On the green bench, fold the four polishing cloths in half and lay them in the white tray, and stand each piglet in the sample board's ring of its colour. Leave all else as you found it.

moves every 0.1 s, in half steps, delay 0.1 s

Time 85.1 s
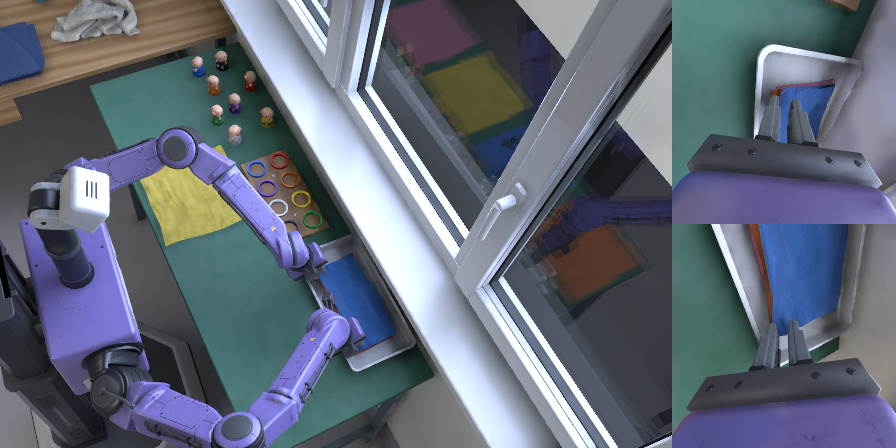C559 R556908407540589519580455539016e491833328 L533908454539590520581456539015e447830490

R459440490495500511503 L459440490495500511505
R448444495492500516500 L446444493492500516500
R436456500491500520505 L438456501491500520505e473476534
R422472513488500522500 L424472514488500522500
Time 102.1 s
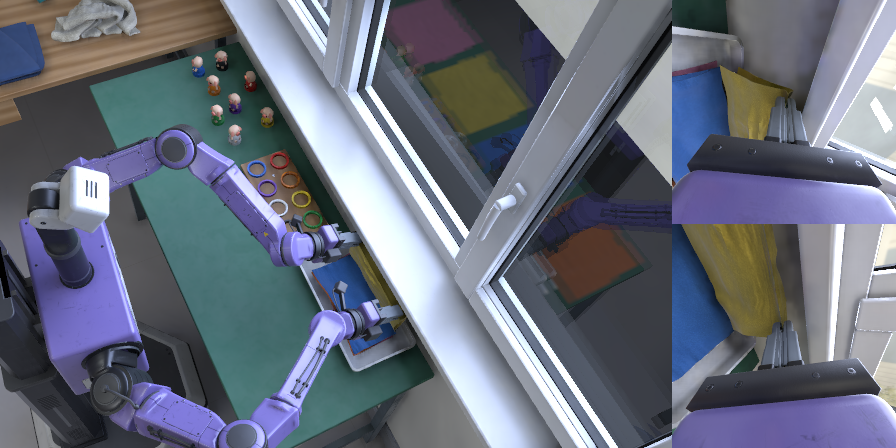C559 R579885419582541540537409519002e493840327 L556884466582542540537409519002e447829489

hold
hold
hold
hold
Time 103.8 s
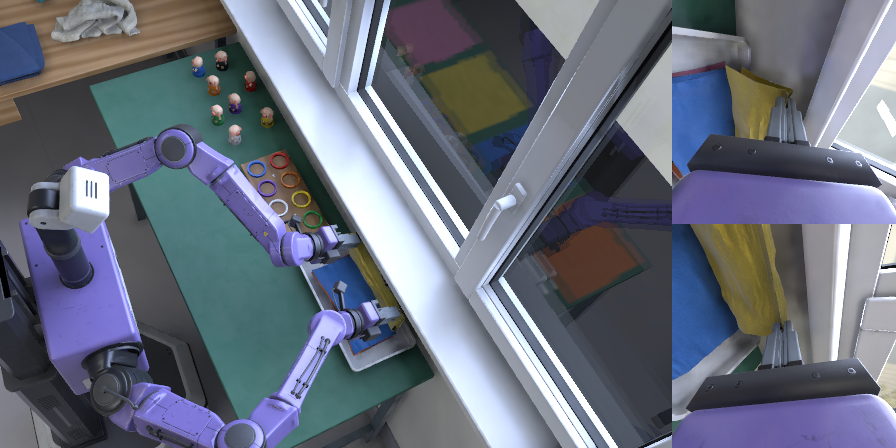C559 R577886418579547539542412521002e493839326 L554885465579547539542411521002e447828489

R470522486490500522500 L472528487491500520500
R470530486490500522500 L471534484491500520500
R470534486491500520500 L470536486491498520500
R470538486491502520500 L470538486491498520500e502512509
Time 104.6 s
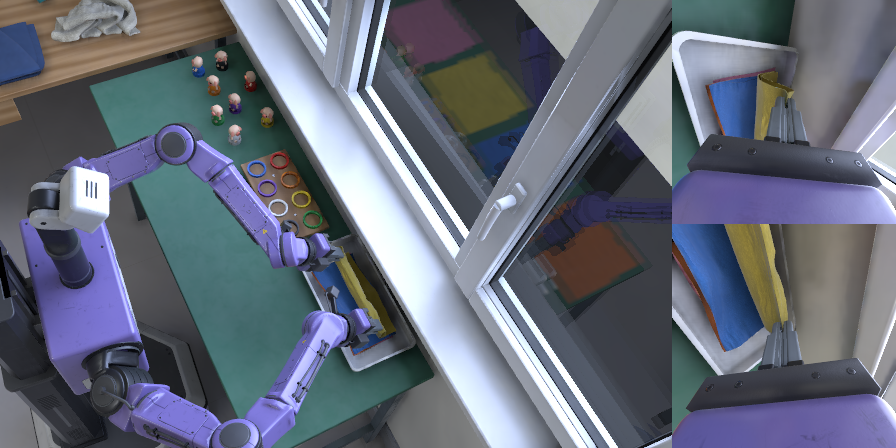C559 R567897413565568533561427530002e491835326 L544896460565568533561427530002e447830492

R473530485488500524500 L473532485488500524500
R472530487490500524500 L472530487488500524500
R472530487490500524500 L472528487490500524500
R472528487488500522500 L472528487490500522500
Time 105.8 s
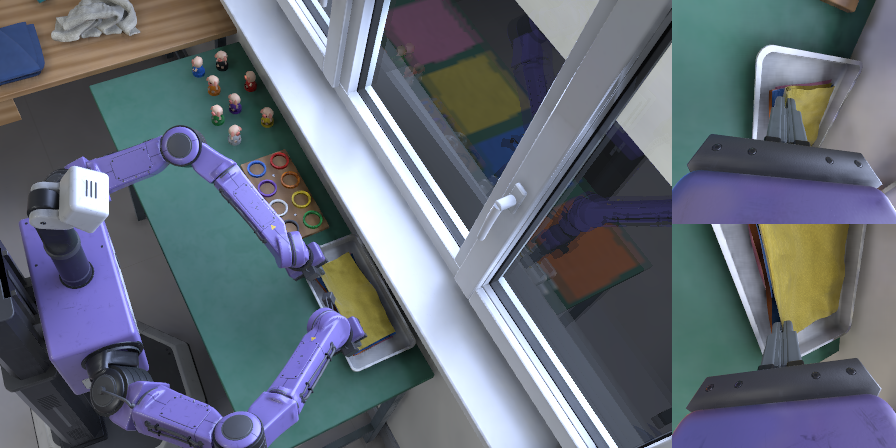C559 R556909407539590520581456539002e492834329 L533909454540590520580456540002e449836494

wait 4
R500500502
hold
hold
hold
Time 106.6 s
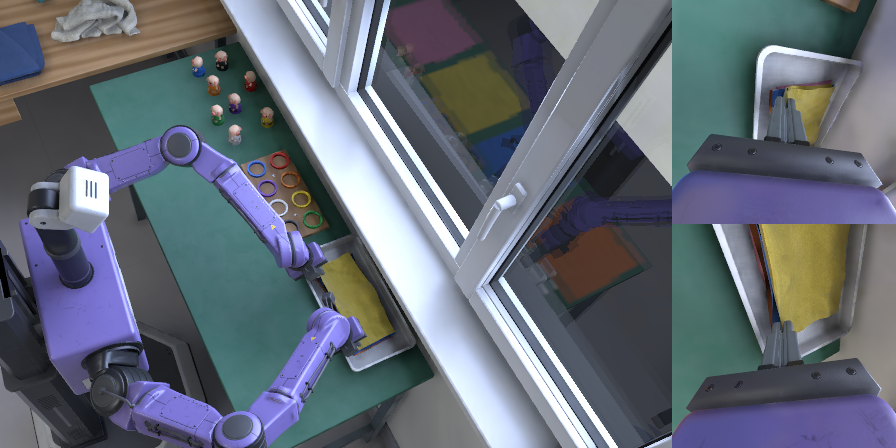C559 R556909408539590520581456539002e492834329 L533909454540590520580456540002e449836494

hold
R500500500500500500514 L500500500500500500514
hold
hold
hold
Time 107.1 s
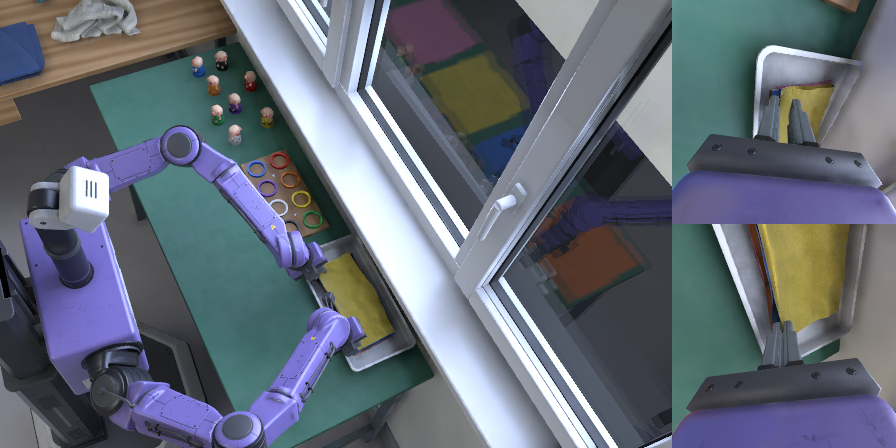C559 R556909408539590520581456539002e492834329 L533909454540590520580456540016e449836494

hold
hold
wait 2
R498494500500500500491 L498494500500500500491
R497486497500500500496 L497488497500500500496
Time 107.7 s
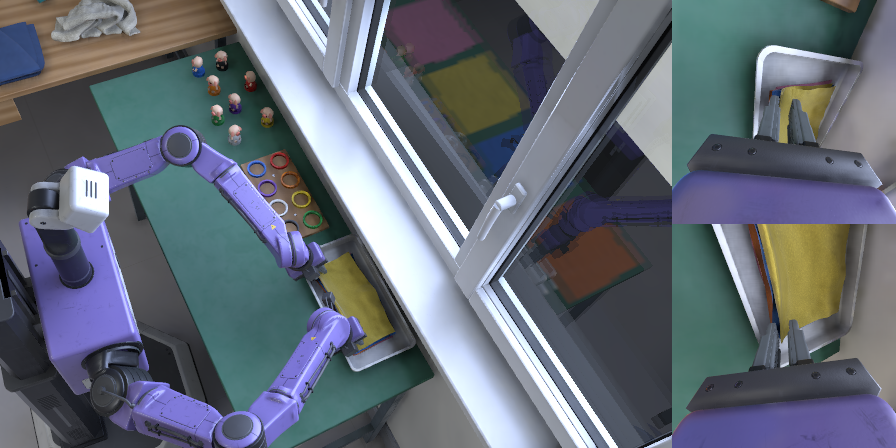C559 R556909408539590520581456539016e492834329 L533909454540590520580456540016e449836494

R493476494 L491478494
R488468491500500500506 L486470490500500502504
R482462489 L480460489
R476456488498500501500 L475454485499500504500
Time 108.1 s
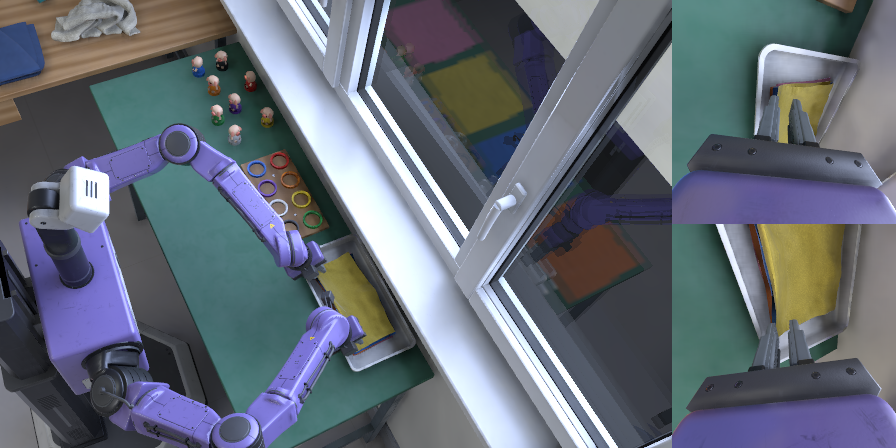C559 R555905407539590520581456539017e491833327 L532906453539590520580456540017e448834494

R468450488496500507500 L465450483496500507500e486474507
R460446486493500511505 L458448485495500511506e483474512
R455454482493500513500 L459454498495498511500e481476518
R456464479493498513504 L461464515496494509503e478476523
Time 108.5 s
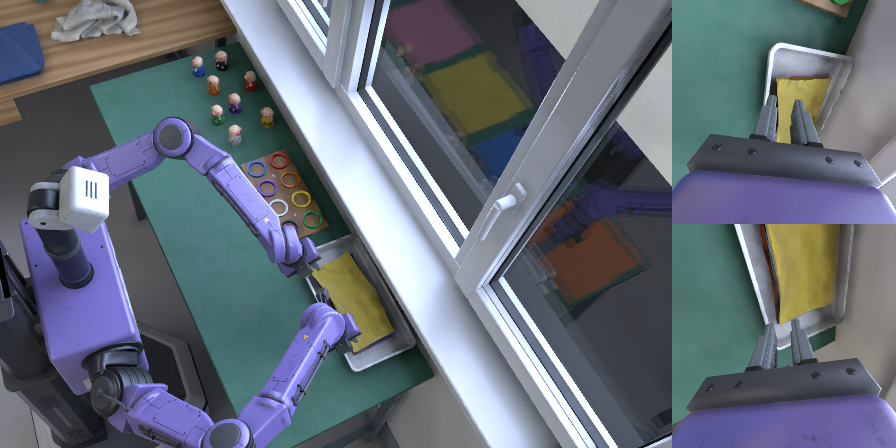C559 R550897404536591518582459540022e487829324 L527897451536591518582460541023e445829495

R453474472494498515500 L459472533494488507500e473478534
R453478465494498517503 L455476548493482504503
R452480463492498516500 L445480562489474503500
R450482461492498516504 L438482575487466501504
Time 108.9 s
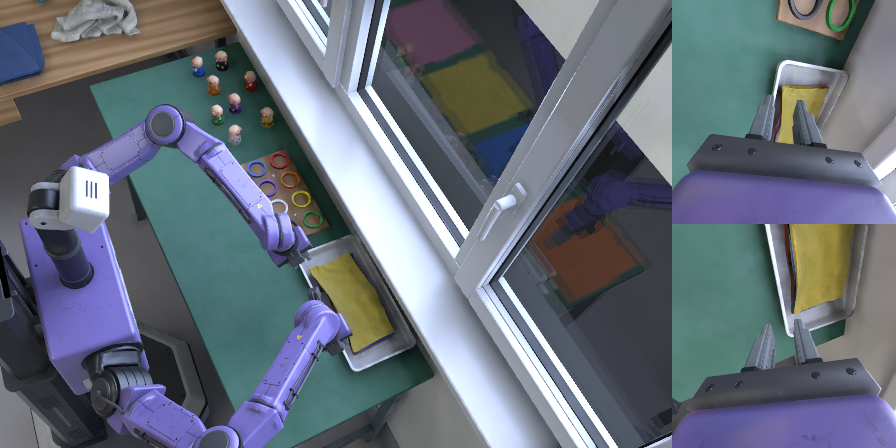C559 R542891400529595515585468542029e484828320 L519891455531594517581465547029e440824501

R450484461492498516500 L431484584488460499500e433476570
R452486461492498516503 L428486589486458499503e426480574
R458488463492498515500 L427488593486456499500e417486574
R463490468493498513504 L427490595486456497504e412490571
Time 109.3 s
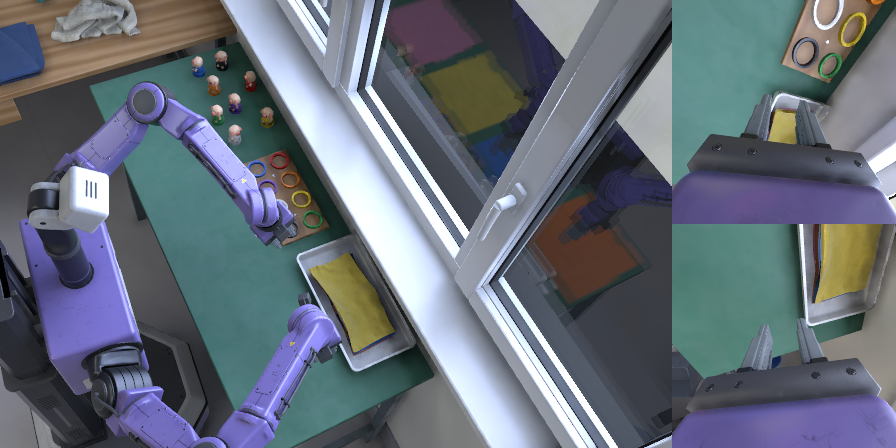C559 R534888393519598511587478545036e480827315 L508888469529594516568468566036e429820513

R469494474493498511500 L429494595486456497500e409498566
R478494480 L431496592487458495500e410504562
R486496488 L436498589489460495500e412512556
L439500588489464495504
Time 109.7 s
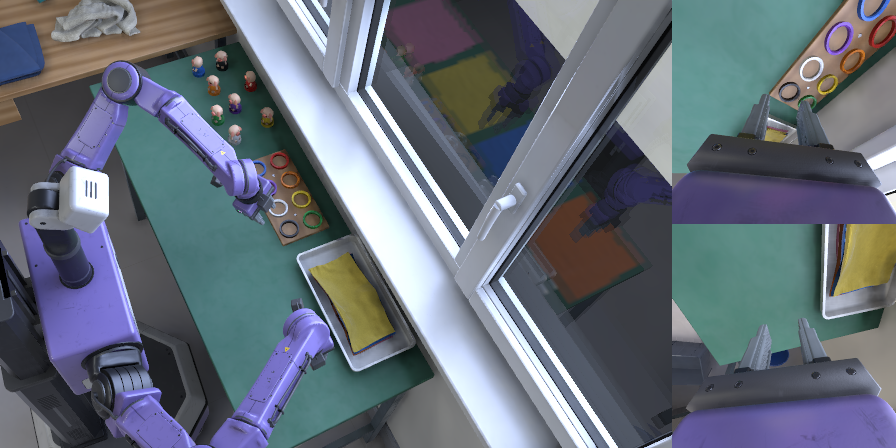C559 R528887388513599507587485547040e477828312 L495887485528595515548473583040e413819525

R499500498500500502500 L443500589491466496500
R500500500 L444500591491466496500
L443502595493466496500e411540542
L443502597493466494504e412550538
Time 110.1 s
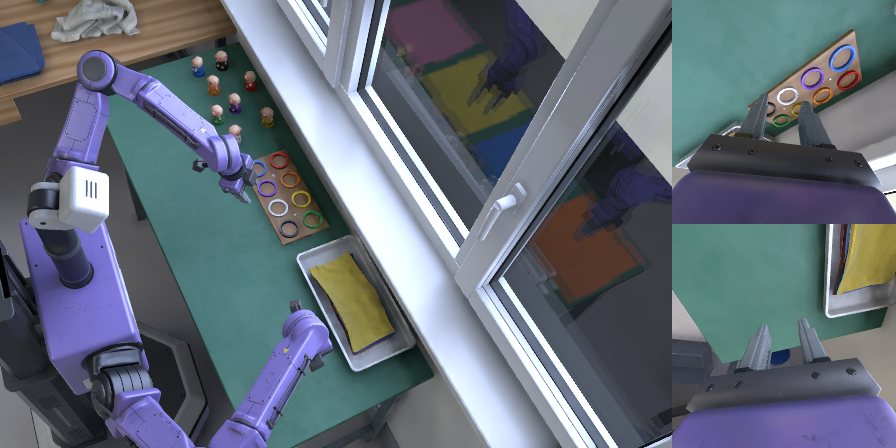C559 R527887387512599507587486547040e477828311 L485887500528595515528477593044e397823533

L444502599493466494500e413558534
L446502600493464494500e415562528
L448502598493464496500e422570524
L450502599493464496504e430572517
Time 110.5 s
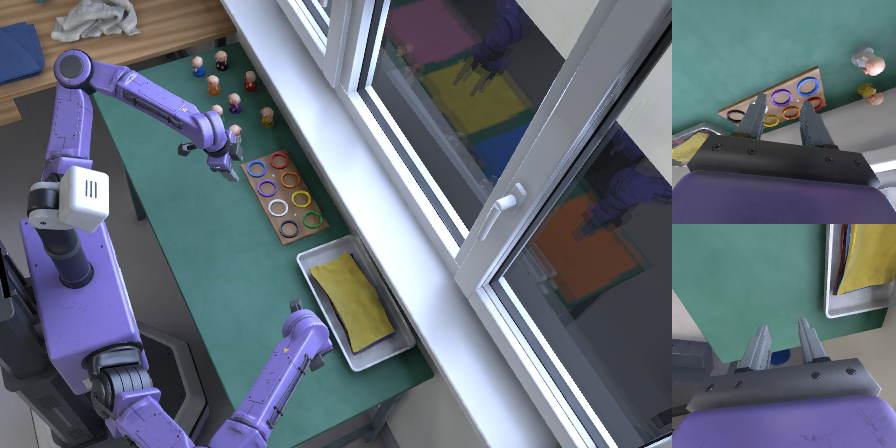C559 R527887387512599507587486547040e477828312 L475887517529595516508482598048e381833540

L452504599495466497500
L457504598495466495500
L460504595495466495500
L462502594495464495504
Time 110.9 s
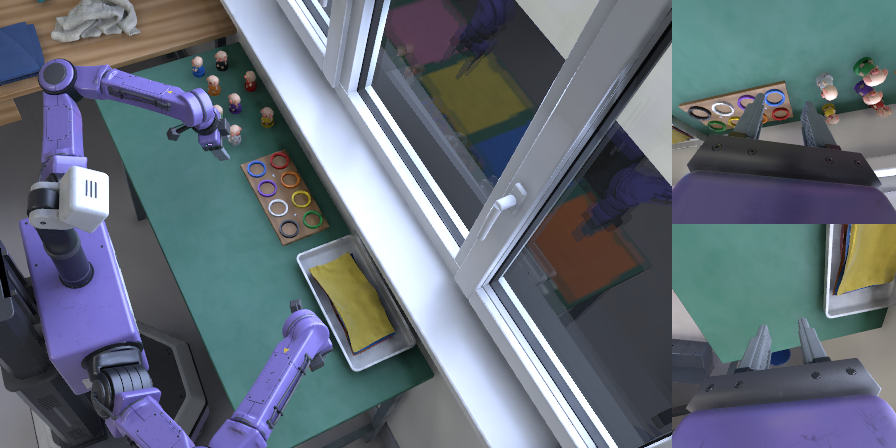C559 R527887387512599507587486547040e477828311 L466887534528594517487486598052e369845542

L465504588495464497500
L468506585495466497500
L474506580495466495500
L479508575495466495500
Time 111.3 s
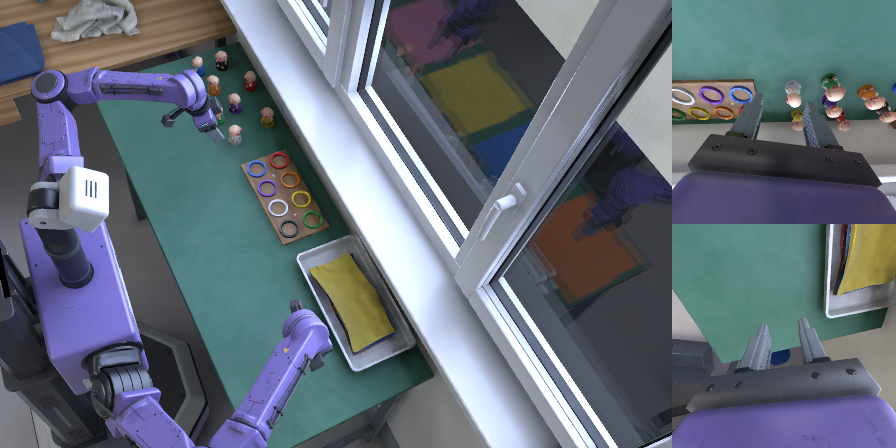C559 R527887387512599507587486547040e477828311 L460888549528594519466491594056e363855542

L482514570495466495500
L487520567498466493500
L490526564498468493500
L493530562498468493500
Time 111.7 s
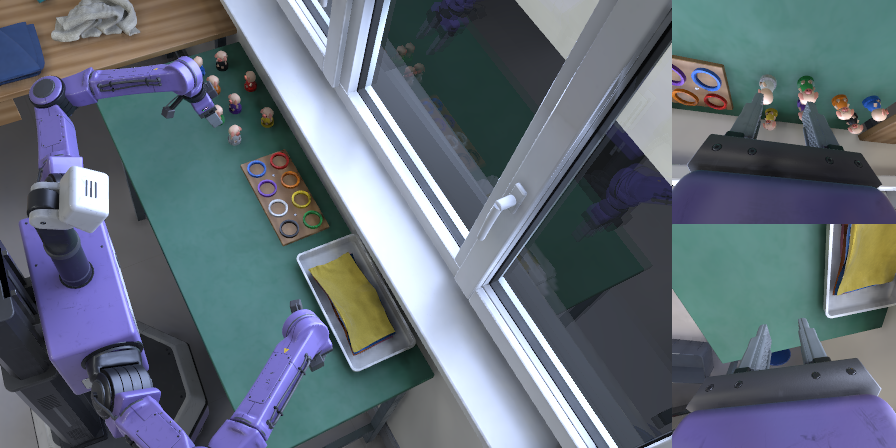C559 R527887387512599507587486547040e477828312 L456890562527594522448495585056e361860541

L495530554498472493500
L499526545499476496500
L500520533501482496500
L500514523501486496500
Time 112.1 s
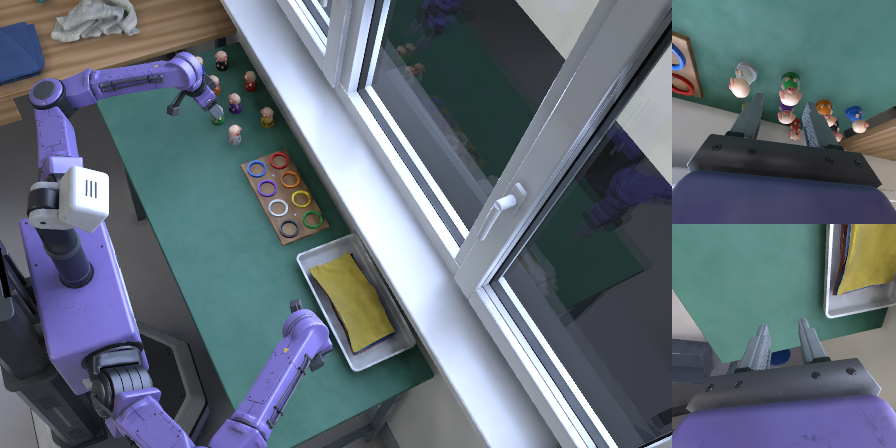C559 R527887387512599507587486547040e477828312 L455895571526593525434499575056e360862541

L500508515
L500504506
L500500502500498500500
hold
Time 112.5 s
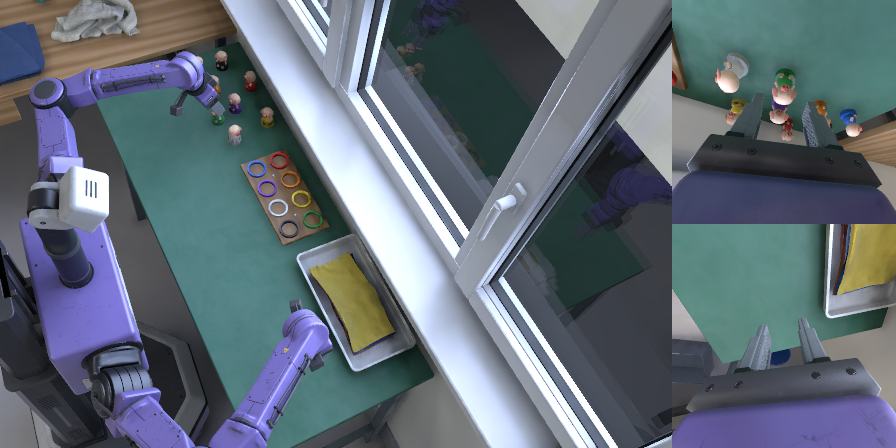C559 R527887387512599507587486547040e477828312 L455897575526593527429500570056e361861541

hold
L503508503
L507518506
L510532509
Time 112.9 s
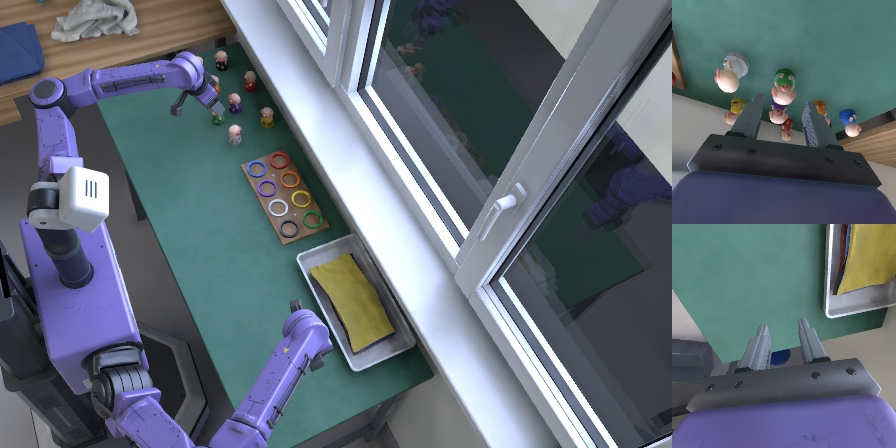C559 R527887387512599507587486547040e477828312 L456897575526593527429500570056e361861541

L512542511
L512542511
L510538511500502500500
L508528508
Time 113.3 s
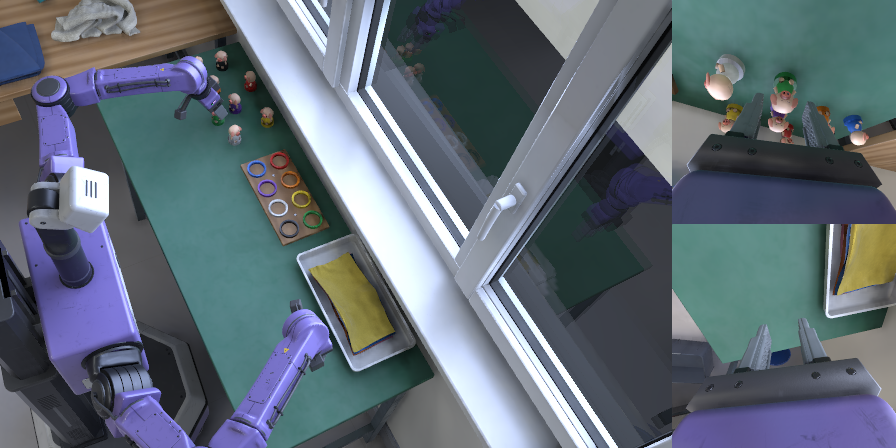C559 R527887387512599507587486547040e477828312 L457903577526593527429500570056e362859541

L507522506
hold
L501506502
hold
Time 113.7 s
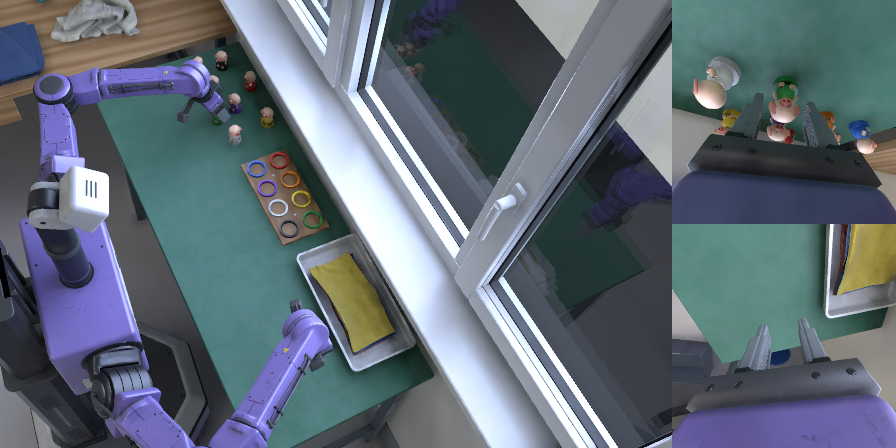C559 R527887387512599507587486547040e477828312 L459908578526593527429500571056e363858542

hold
hold
L500498500498500500496
hold
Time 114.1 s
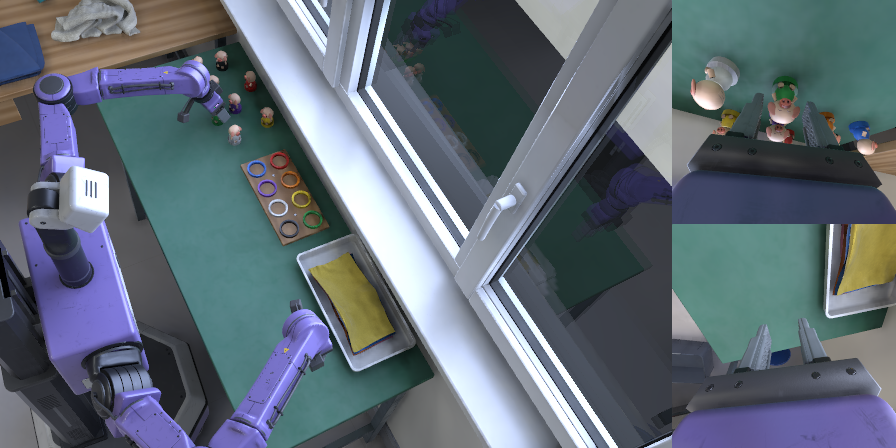C559 R527887387512599507587486547040e477828312 L459908578526593527429500571053e363858542

L500498500500500500496
hold
L500500500500500500496
hold
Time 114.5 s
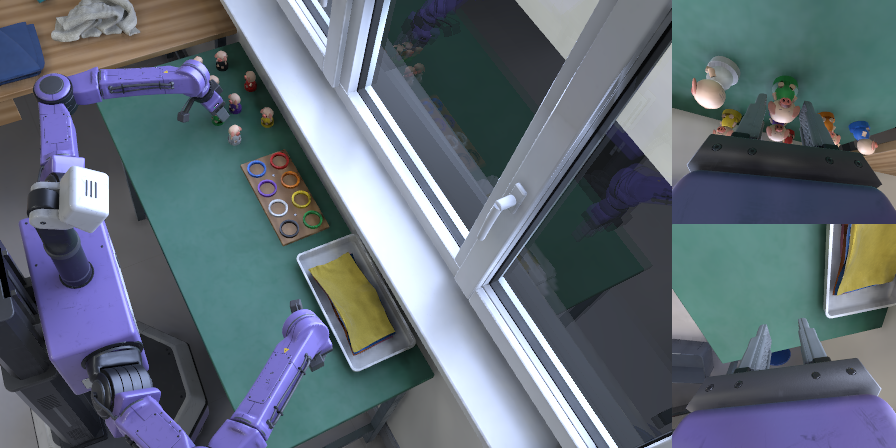C559 R527887387512599507587486547040e477828312 L459908578526593526429500571043e363858542

L500500500500500500496
hold
L500500500500500500496
hold
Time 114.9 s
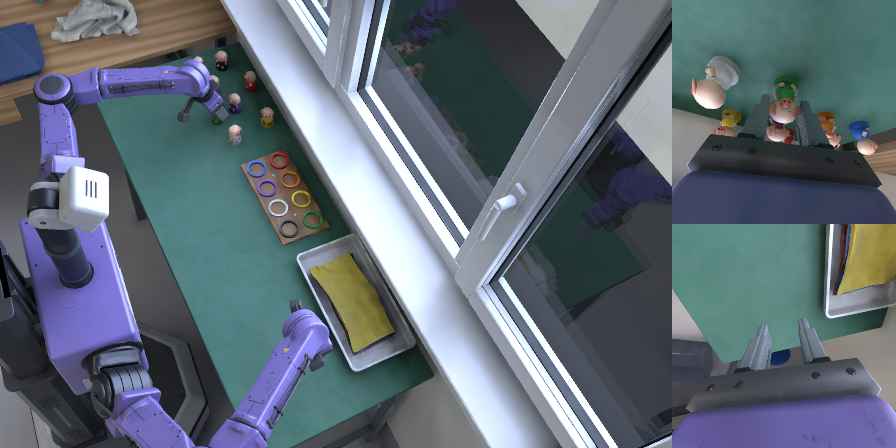C559 R527887387512599507587486547040e477828312 L459908578526593526429500571039e363858542

L500500500500500500496
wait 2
L499496498
L497490497
L497478497
L497466497
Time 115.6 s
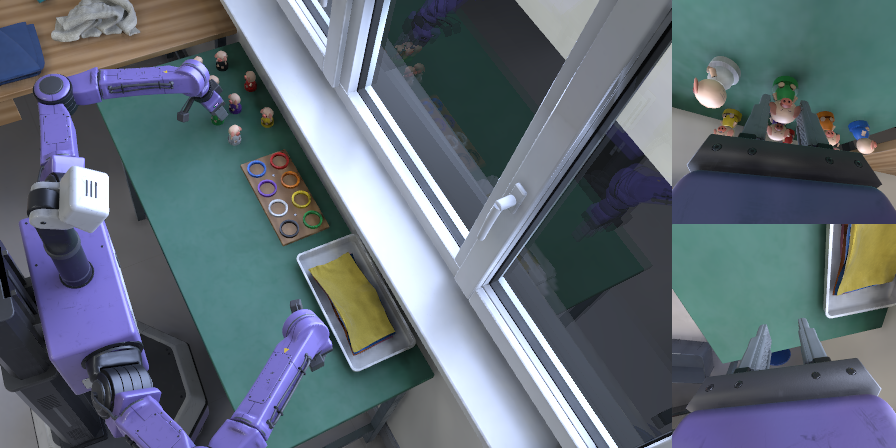C559 R527887387512599507587486547040e477828312 L458907578526593526429500571038e363858542

L499452496
L501444490
L504434476
L510430461500502500500
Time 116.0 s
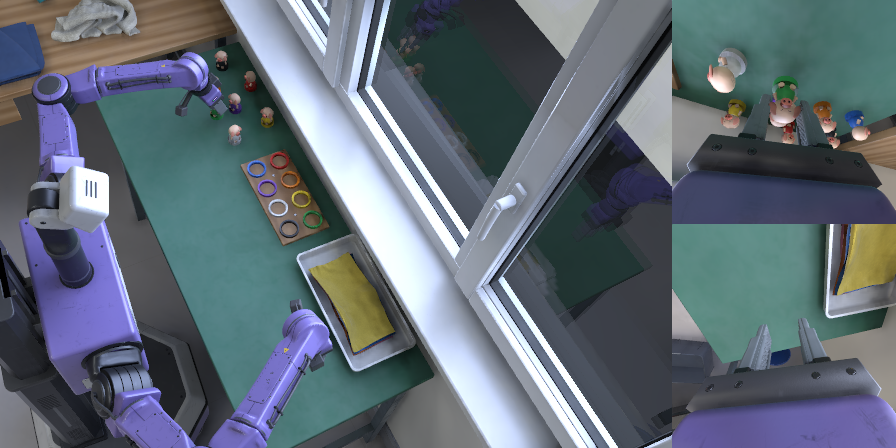C559 R527887387512599507587486547040e477828312 L458899577526593526429500571038e363858542

L520438445500504500500
L529452435500506500500
L537474425500508500500
L544488422500510500500e528466503
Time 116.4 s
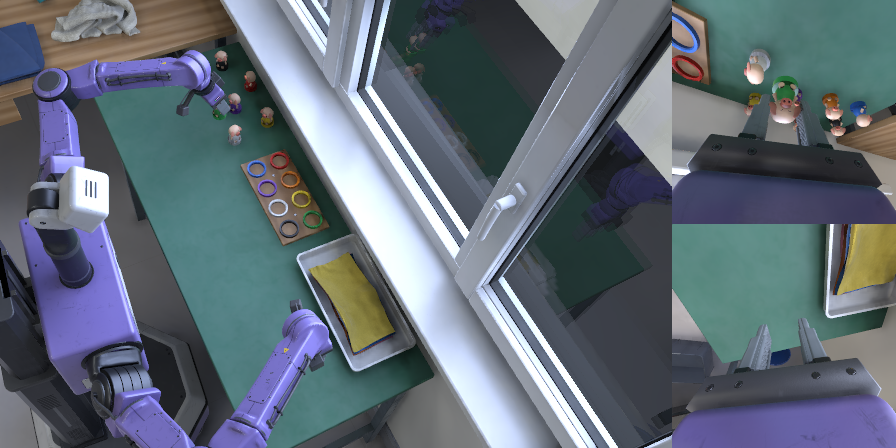C559 R527887387512599507587486547040e477828312 L462889567527593526431500572038e365853542

L552498416500512500500e537458501
L560500410498512500500e548450500
L566500403498514500500
L571500398498514500500
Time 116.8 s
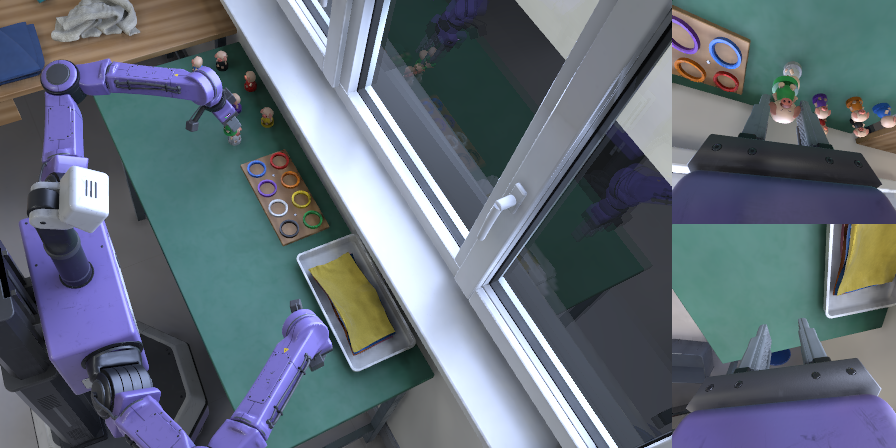C559 R527887387512599507587486547040e477828312 L472888552528593524436500577038e371845542

L574500395500514500500
L578500394500514498500
L580500394499516498500e587446474
L582502395499516498500e592456470
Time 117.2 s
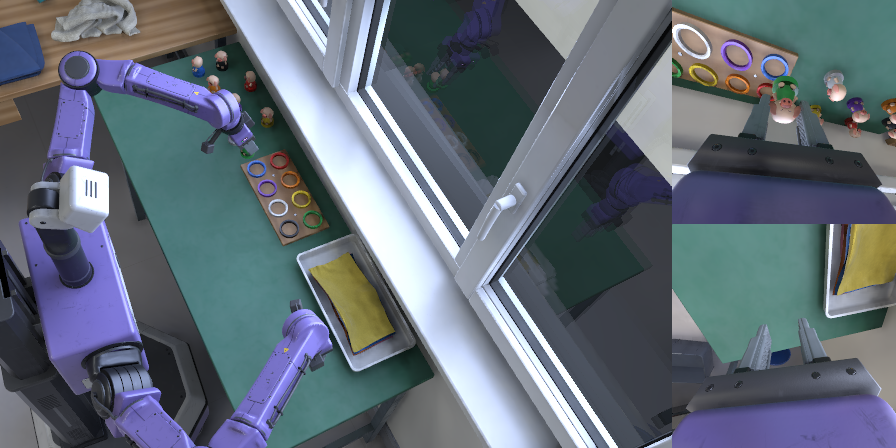C559 R527887387512599507587486547040e477828312 L485888534530593522442499582038e384833540

L581502399498514500500e594462464
L581502401500512500500e595466460
L577500408500510498500e589474457
L575500414499510498500e584480455
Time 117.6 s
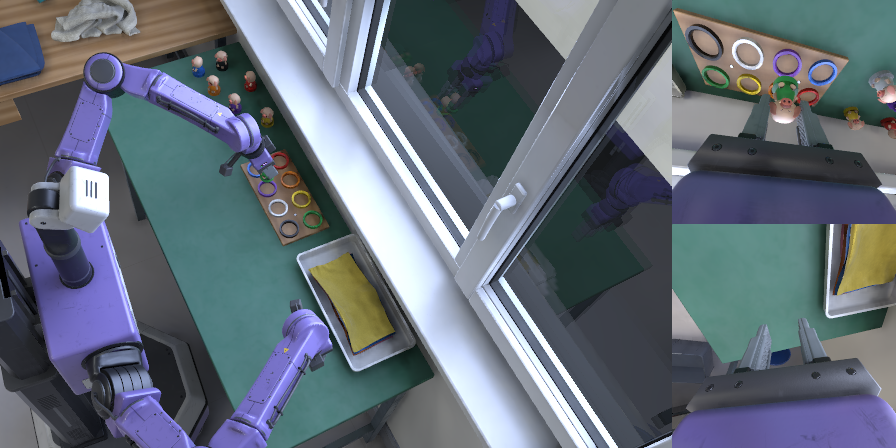C559 R527887387512599507587486547040e477828312 L499889517531593519449499586038e401826534

L570502425e575486455
L568502435e573492455
L568508445500502498500e571500456
L569516456e568510457
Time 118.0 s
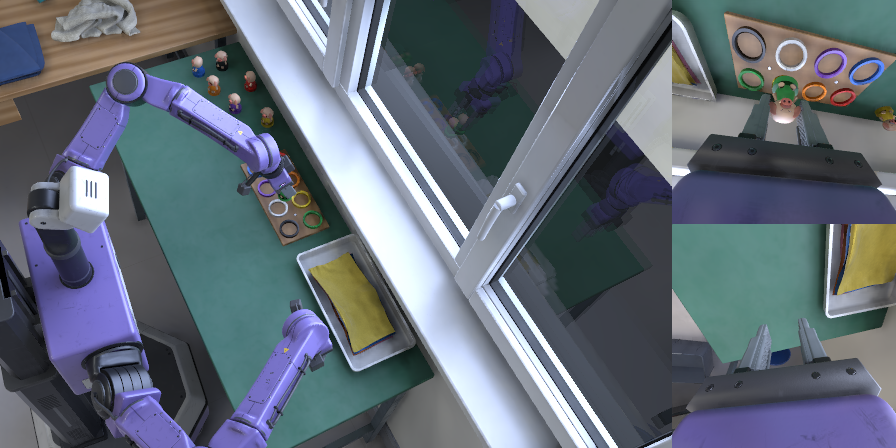C559 R527887387512599507587486547040e477828312 L511889503532593517452500588038e416823526

L570526468
L569532478
L559534486
L548534489
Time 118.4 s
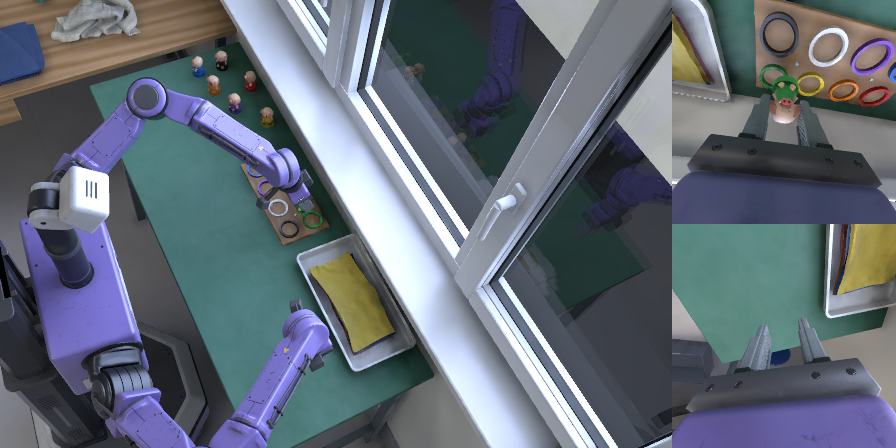C559 R527887387512599507587486547040e477828312 L523894497532593517453500588038e428825518

L533532494
L521528497
L513522499
L508516500
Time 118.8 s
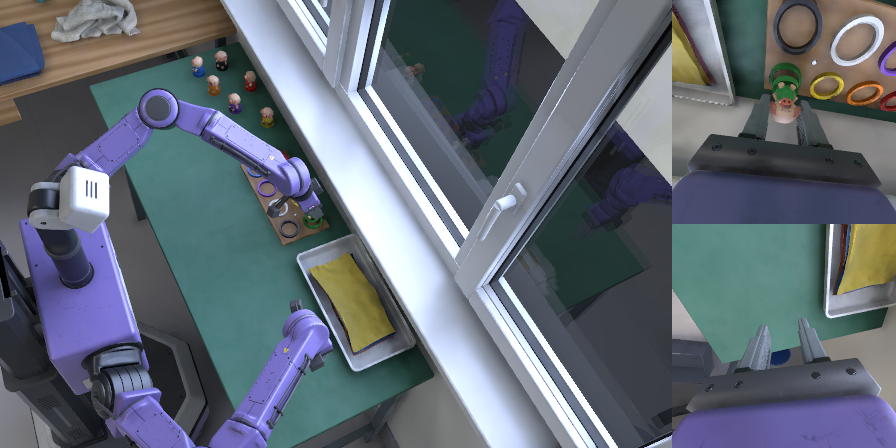C559 R527887387512599507587486547040e477828312 L529900496533593518453500588038e434829514

hold
hold
L500500500
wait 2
L498502500
L498504501
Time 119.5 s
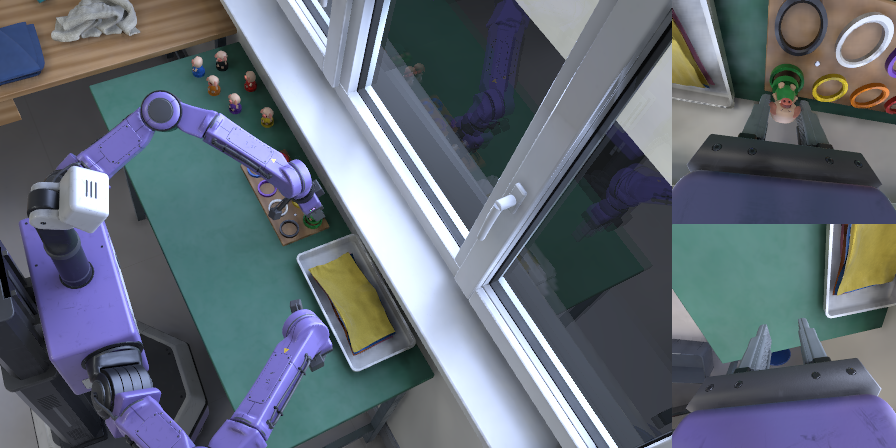C559 R527887387512599507587486547040e477828312 L530902496533593518453500588038e435830514

L498506501
L498508501
L498510500
L500510500e501510504
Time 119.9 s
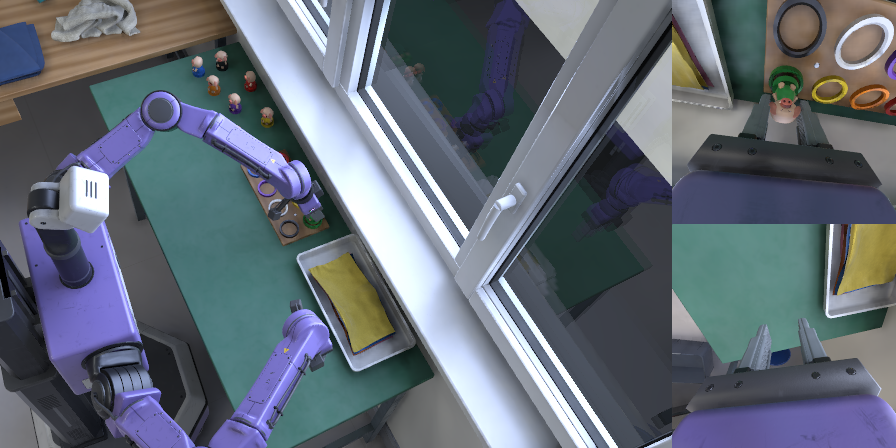C559 R527887387512599507587486547040e477828312 L530903496533593518453500588038e435830514

L500510500
L500510502
L500508502
L500506500
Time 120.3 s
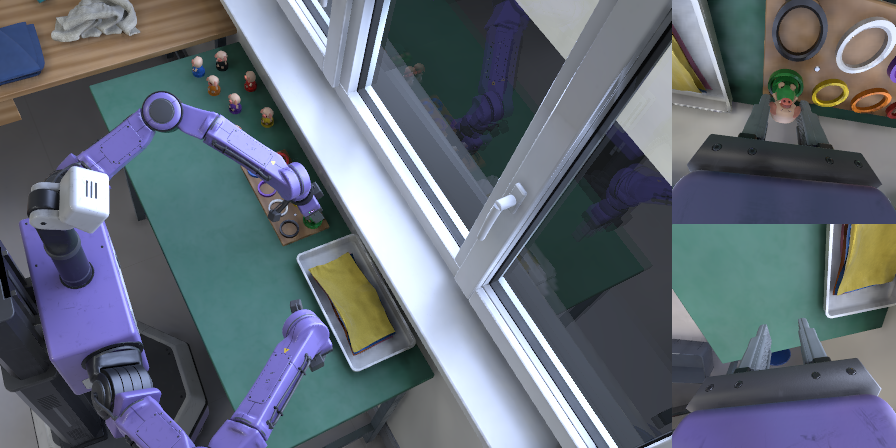C559 R527887387512599507587486547040e477828312 L530905496533593518453500588038e435831515

L500504500
L500506500
hold
L500500500
hold
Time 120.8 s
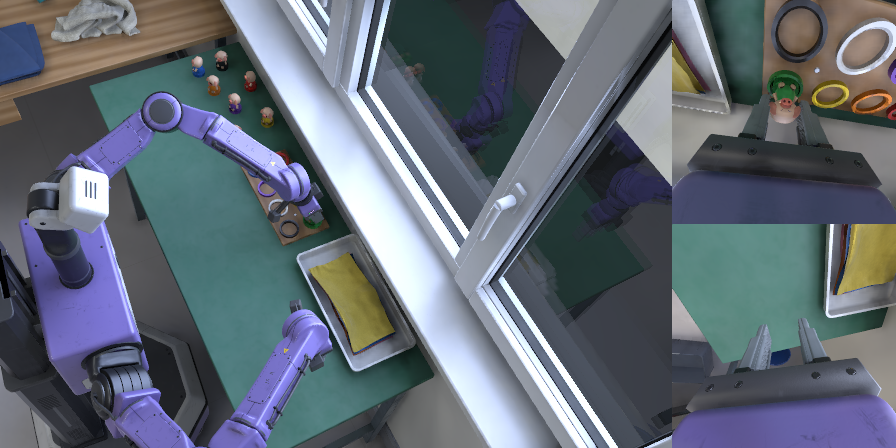C559 R527887387512599507587486547040e477828312 L530905496533593518453500588038e435832515

hold
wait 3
L500500500500500500510
hold
hold
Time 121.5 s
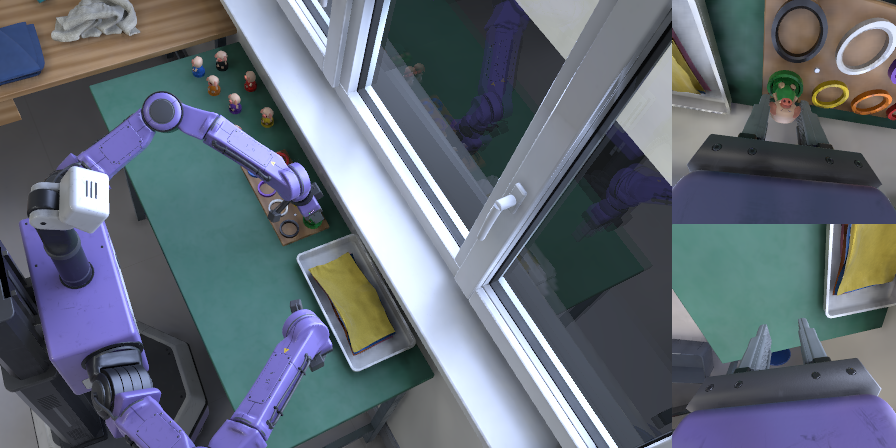C559 R527887387512599507587486547040e477828312 L530905496533593518453500588048e435832515

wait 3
L498490500
L495480497
L491468496
L485460492
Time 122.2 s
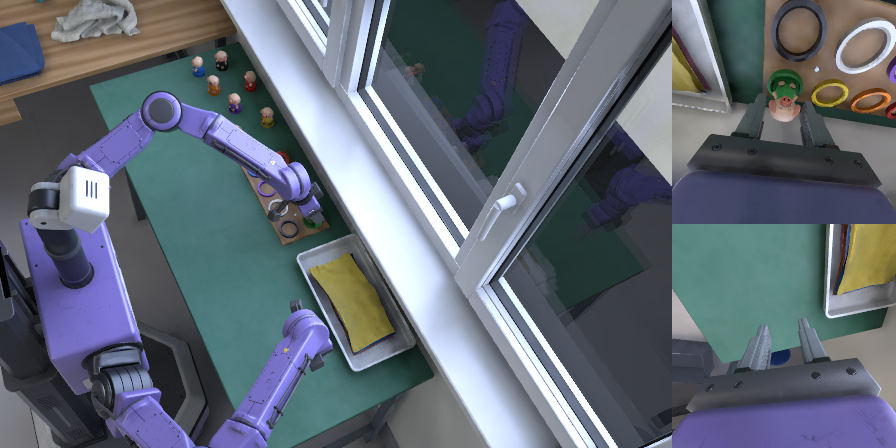C559 R527887387512599507587486547040e477828312 L529904496533593518453500588048e435831515

L477458494
L468458496
L449460508e456474528
L431464520
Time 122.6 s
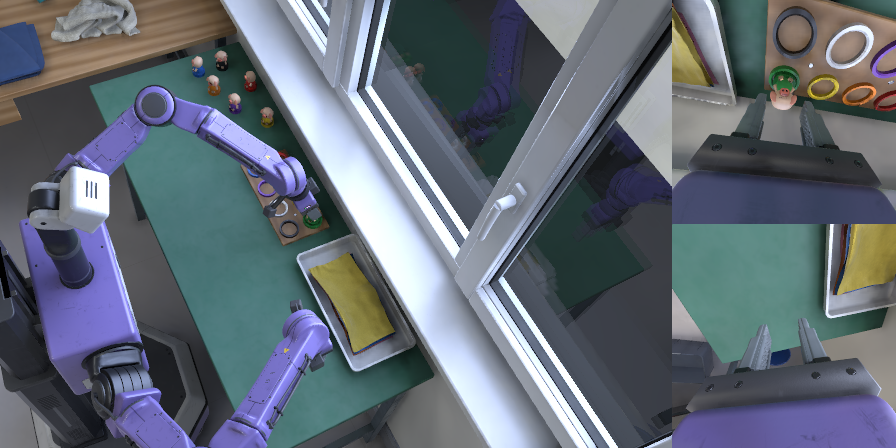C559 R527887387512599507587486547040e477828312 L526897495533593518453500588048e431826515

L421472536
L420482548
L423492561500498502500e421498552
L425498570500496502503e420510554
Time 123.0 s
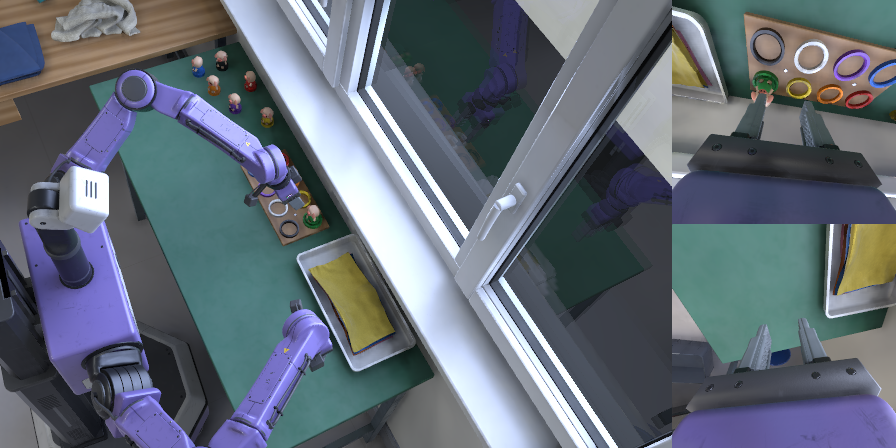C559 R527887387512599507587486547040e477828312 L513891500534592518453500588048e420822523

L426500580500494502500e416518553
L424502588500492500500e411524552
L422502596502492500500e405530548
L419504601502490500500e400538545
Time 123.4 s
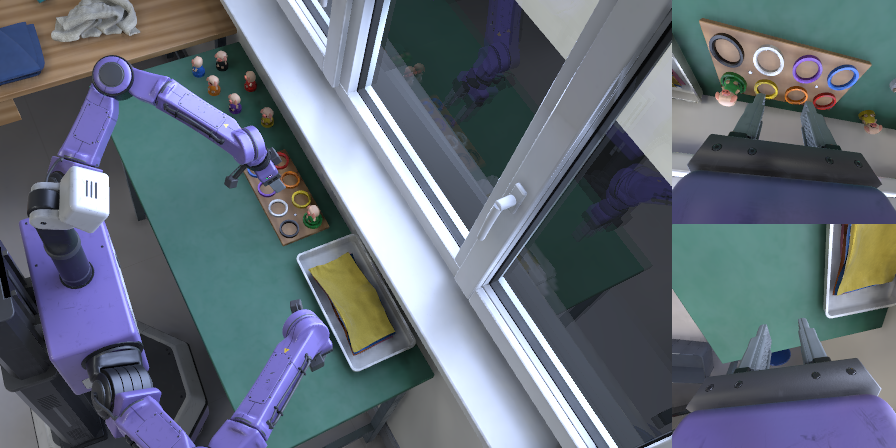C559 R527887387512599507587486547040e477828312 L500891513533593518450501587051e405824532

L417502607502488500500e401548539
L418502611500486500500
L417504615502486500500
L419504616502484500500
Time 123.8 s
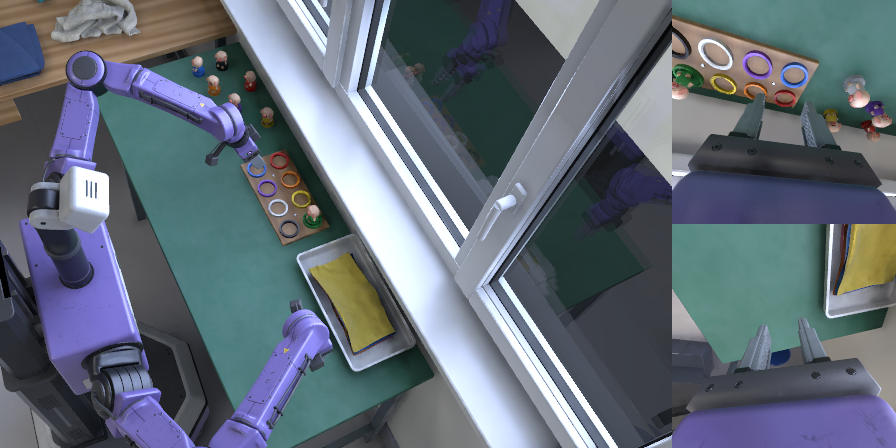C559 R527887387512599507587486547040e477828312 L486891531533592521445500583051e387832539

L421504616502484500500
L423504617502484500503
L425506617502484500500
L428506616502482500500
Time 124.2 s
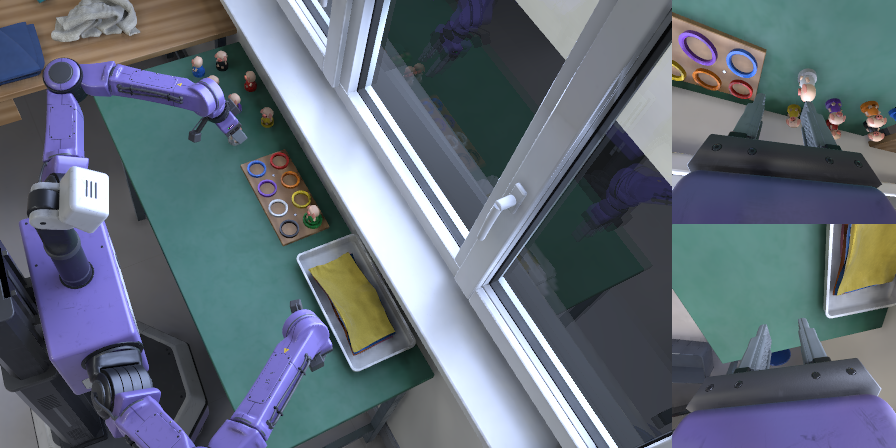C559 R527887387512599507587486547040e477828312 L472891551531592524438501578055e371845542

L432506613502482500500
L437506610502482500500
L443506603502484500500
L448506598502484500500
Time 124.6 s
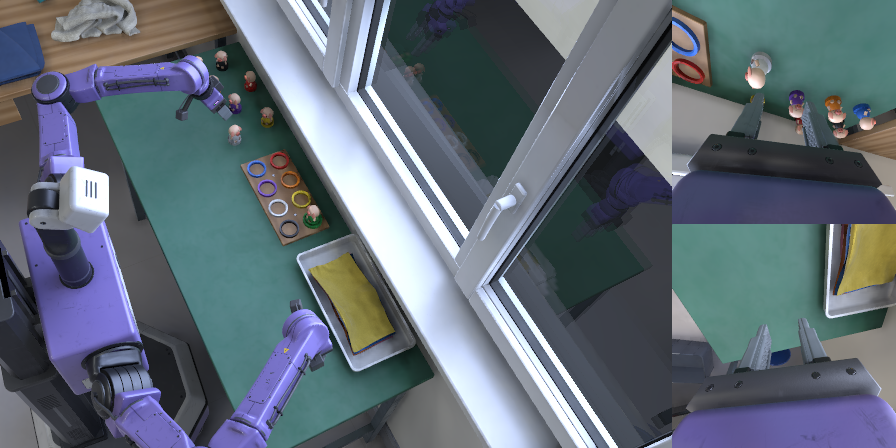C559 R527887387512599507587486547040e477828312 L460892570529592528430501572054e363857542

L457506590502486500500
L464506584502486500500
L475512576502486500500
L482518570501488502500
